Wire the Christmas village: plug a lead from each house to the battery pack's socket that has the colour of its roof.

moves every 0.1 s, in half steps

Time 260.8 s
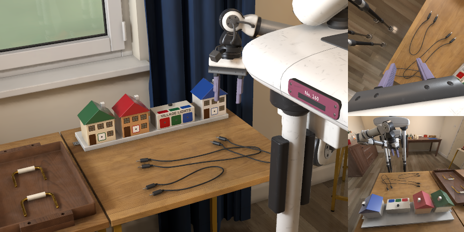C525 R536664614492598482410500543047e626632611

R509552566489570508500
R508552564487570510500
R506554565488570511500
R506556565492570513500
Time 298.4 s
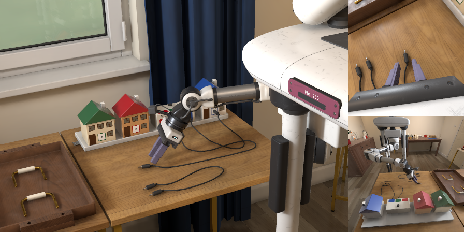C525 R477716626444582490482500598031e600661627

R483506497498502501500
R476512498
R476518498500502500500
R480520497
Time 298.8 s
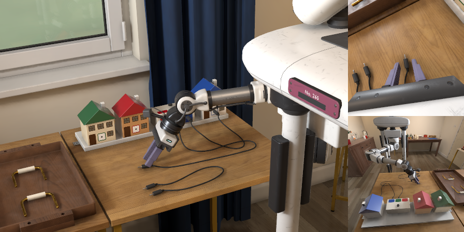C525 R472719626443582490483500599031e596662628

R489518498
R494514499
R498510501
hold
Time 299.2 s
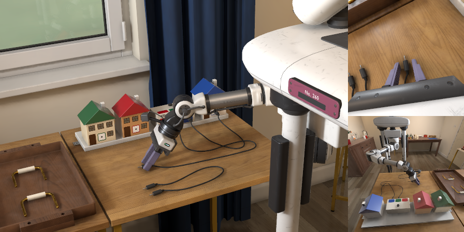C525 R471721626443582490483500599031e594664628

hold
R500502500500500500469
hold
hold
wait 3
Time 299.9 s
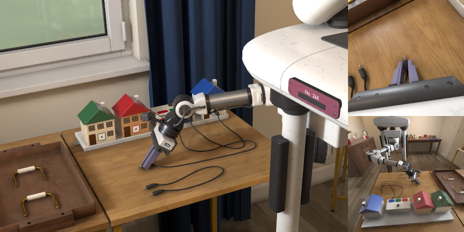C525 R471721626443582491483500599011e594664628

hold
hold
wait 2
R497486500
R492466503500502500500
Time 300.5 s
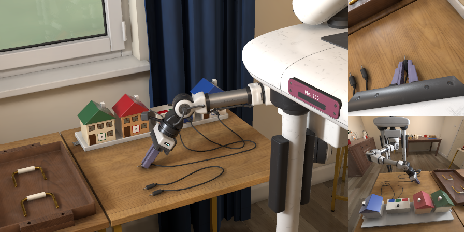C525 R471719626443582490483500599011e594664628

R479444515500516500500
R465434526500532500500
R450442537500552500500
R442458543500566500500
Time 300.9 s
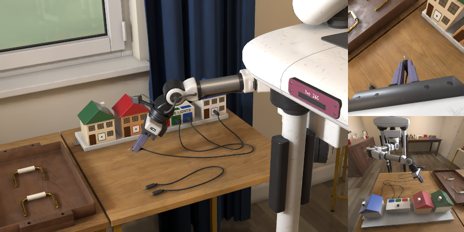C525 R464708631443582503506501600011e588654629

R439472545502574499500
R441482548502576499500
R444492549502578499500
R446502548500578500500
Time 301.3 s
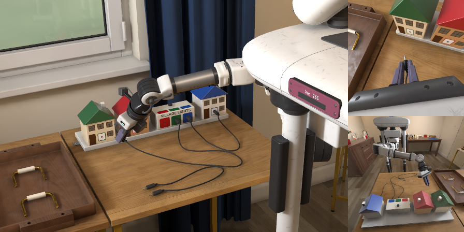C525 R450704642456582536563501577011e568645628

R446510548502574499500
R450520547502566499500
R458530541502550499500
R468536534502534499500
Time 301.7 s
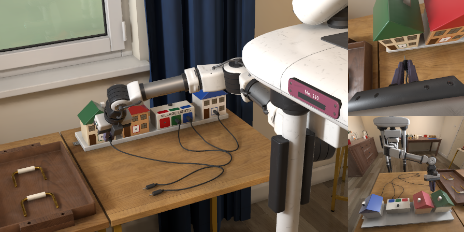C525 R440708651475582551590500544011e546648623

R481532524502518499500
R491526514
R498514507
hold
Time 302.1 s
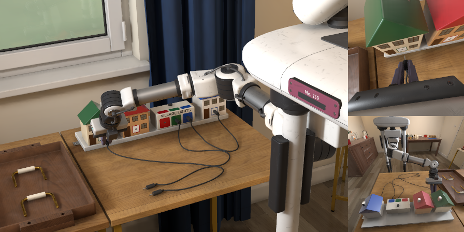C525 R438712654478582553592500539011e540651621

R500500500
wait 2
R497500502
R493500508
R493500510500500503500
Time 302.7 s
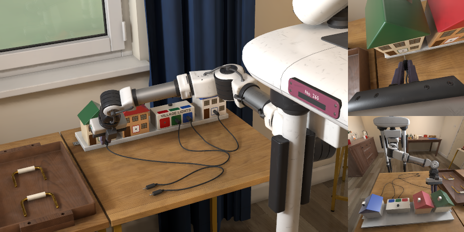C525 R437712655478582553592500539011e539651620

R494500509
R496500511
R494500509500498500500
R496500511
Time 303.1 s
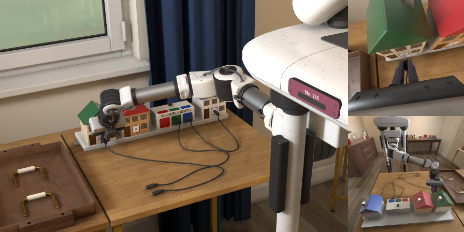C525 R436712657476582552592501540011e539652620

R496500511
R496502511
R494502512
R494502512
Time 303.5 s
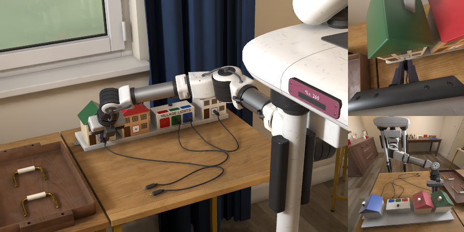C525 R435712659477582552592501540011e538653620

R494500512
R494500515
R491500519
R491502522
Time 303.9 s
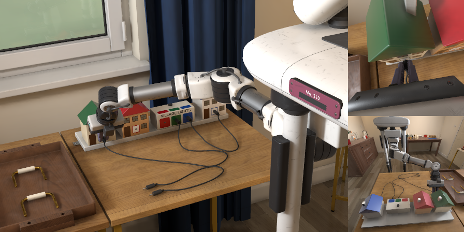C525 R434712661477583551592500540011e536653619

R489502523504500502500
R491502522
R489502526
R498502501501500502500
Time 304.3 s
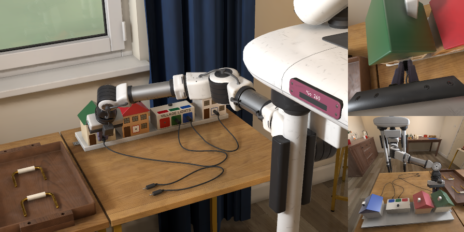C525 R434712661479584551592500539011e535654618

hold
R500502500504498502500
R500502503
hold
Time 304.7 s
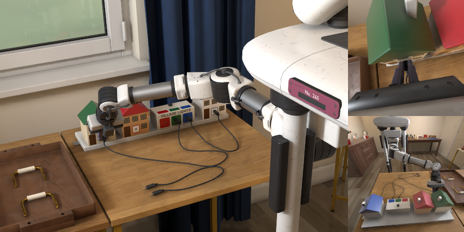C525 R434712661477582552592500540011e536653619

R500502503500500500500
R498502501501500502500
R500502500
R502502499
hold
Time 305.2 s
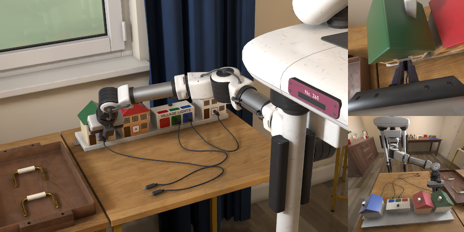C525 R434712661477582552592501540011e536653619

hold
R500502500500500500521
hold
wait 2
R502500499
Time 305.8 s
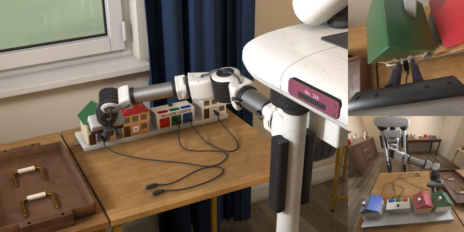C525 R434712661477582553592501540031e537653619

R500496497
R504488492
R508478484500500497500
R522466469500496497500
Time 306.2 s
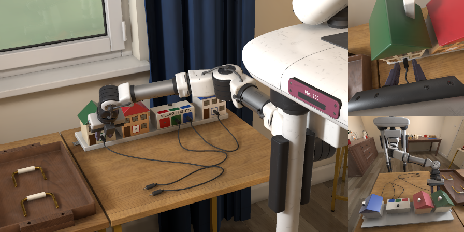C525 R436709658477582553592500540032e538651620

R536458451500488500500
R550458436500470500500
R557468423500452500500
R563480416498440501500
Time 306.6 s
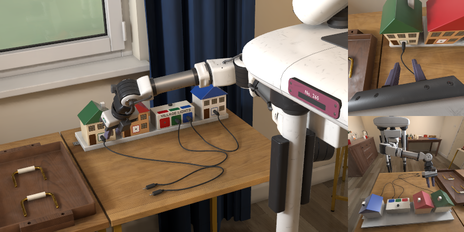C525 R446701644464581546578499562032e553644625

R564488415497436500500
R564496418497434500500
R562504419498432501500
R562508419498430501500
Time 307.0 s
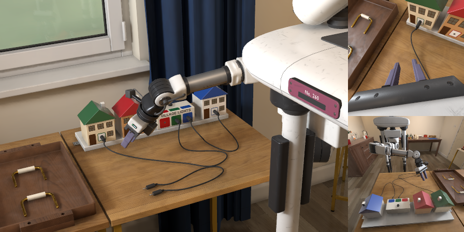C525 R460701626447582523540500592032e577644628

R563512421498428501500
R563518421498428501500
R562522422500430500500
R558528424500430500500
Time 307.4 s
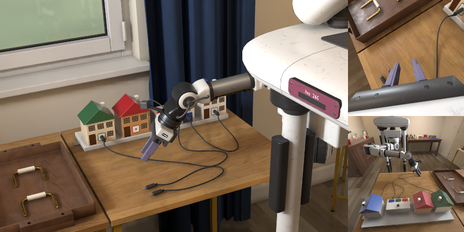C525 R473705610443582495489499599032e594649628

R555532430497434500500
R546536441497446500500
R532538456498458501500
R517534473500476500500
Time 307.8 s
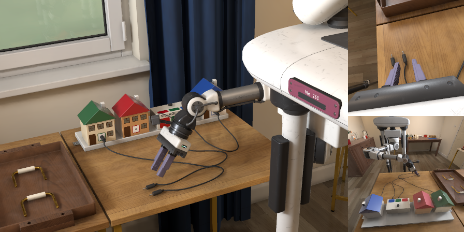C525 R482713599449582474454500589032e601658627

R506528485
R502514493
hold
R500500500
hold
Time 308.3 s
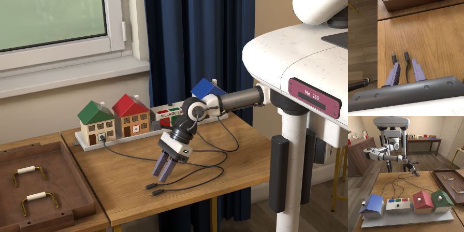C525 R482716597449582473453500588032e601660627

R497502500
R492502499
R484504495498498501500
R477510492498496501500
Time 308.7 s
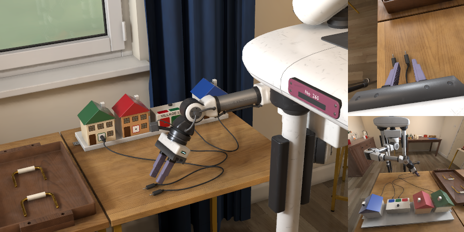C525 R480717596449582472452500588032e599661627

R474516492500494500500
R478518494
R486520495
R493516498
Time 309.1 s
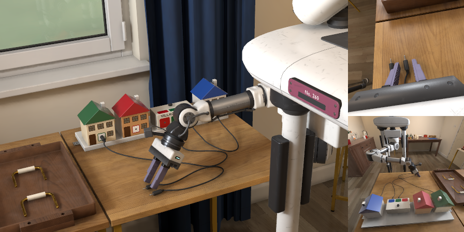C525 R476721595450582471450500587032e593663628

R497510500
R500504500
hold
R500500500500500500468
hold
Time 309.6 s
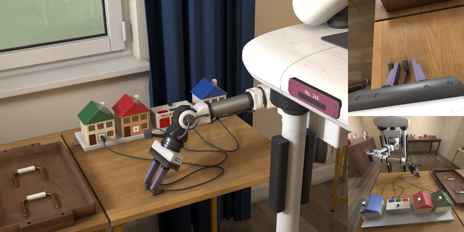C525 R476722595450582471450500587032e593664628

hold
hold
hold
hold
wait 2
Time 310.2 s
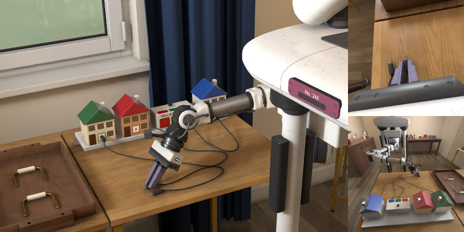C525 R476722595450582471450500587011e593664628

R502484503
R504468512500502500500
R507452537500514500500
R509444563499528498500
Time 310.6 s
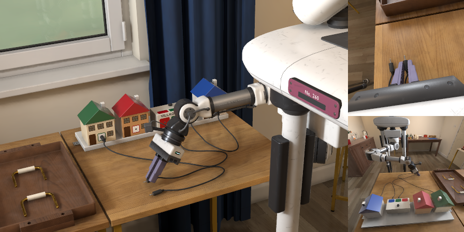C525 R476717597450582472452500588011e595660628

R515448584500544500500
R517460597500558500500
R518472601500566500500
R519478603500568500500
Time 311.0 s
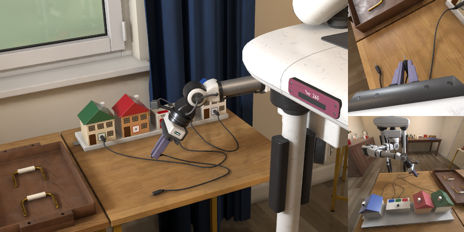C525 R480706618443582495492501600011e603650626

R519486603502568499500
R520490605502570499500
R522496603502570499500
R523500602500570500500
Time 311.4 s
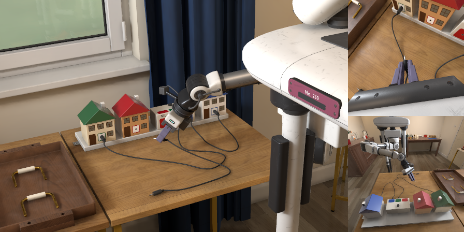C525 R485704641448582524542500591011e604643624

R523504602500568500500
R523508602499568498500
R521514599500564497500
R520520595502558499500
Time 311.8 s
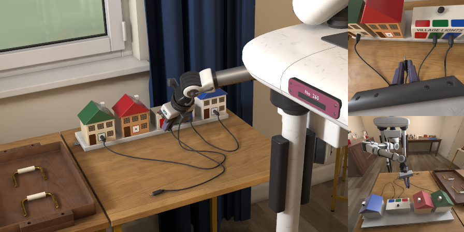C525 R490705663466582545580500560011e598643626

R516528578502544499500
R510530560500528500500
R503528538500514500500
R500522520
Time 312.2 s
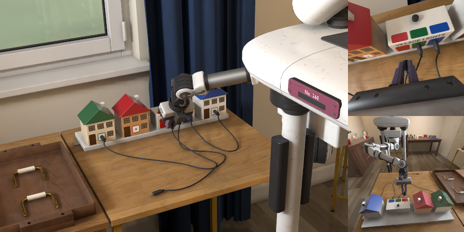C525 R492711676478582552592500539011e592647628

R498512507
hold
hold
R498500501
R495500504
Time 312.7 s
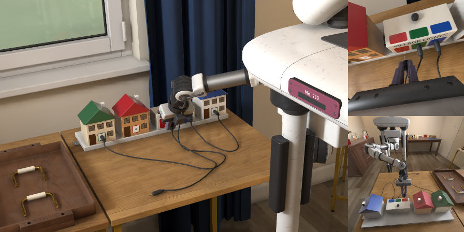C525 R492712677478582553592500539011e592648628

R495498506
R494498509
R493498510
R493498510
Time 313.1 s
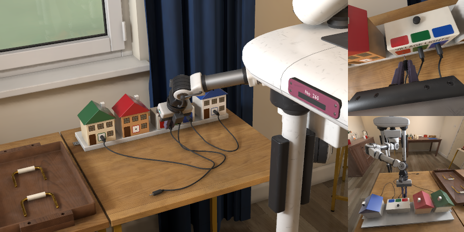C525 R491712679478582552592500539011e590648628

R494498509
R496500511
R496500511
R494500509
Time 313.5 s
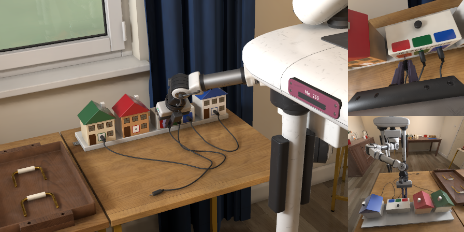C525 R489712681478582552592500539011e588648629

R496500511
R494500512
R494500515
R492500513
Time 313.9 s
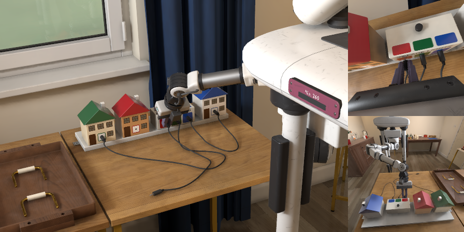C525 R489712683478583552592500539011e587649629

R492500516
R491500519504498502500
R489502523
R490500520
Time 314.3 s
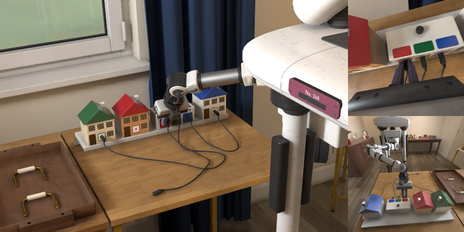C525 R488712684478583551592500539011e586649629

R488500524
R498502501502500503500
hold
hold
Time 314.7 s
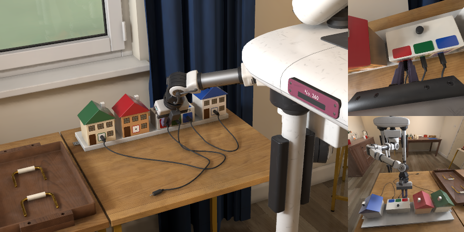C525 R488712684478583552592500539011e586649629

hold
hold
hold
R499500498503498500500
hold
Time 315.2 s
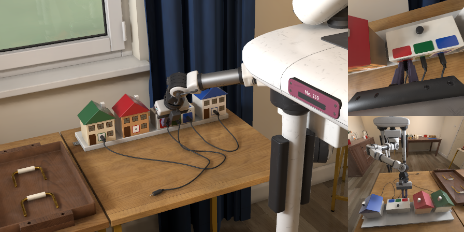C525 R488712684478582553592500539011e587649629

hold
R500500497
hold
R500500497500500500521
R499500498
hold
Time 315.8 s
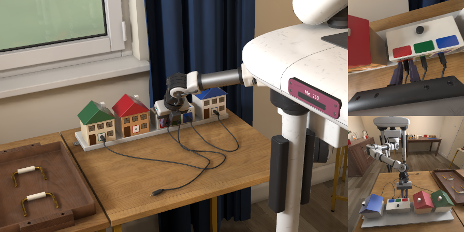C525 R488712684477582553592500539024e587649629

hold
R502498499
hold
R502494496
